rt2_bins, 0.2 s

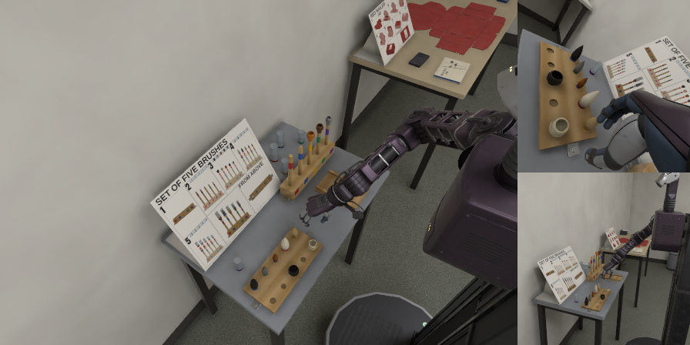R 399 -48 101, 7 -1 -100, 76 64 5, 36, tips 13 15 104, 20 63 105, 5 63 105, -8 34 55, -18 33 50. Base. Camera 182 496 1058, 39 -50 -77, -84 -54 -7

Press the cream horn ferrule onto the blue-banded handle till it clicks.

0 120 147 111 128 128 128 143 128 128 128 128 128 128 128 128 128 128 128 128 128 128 128 128 128 128
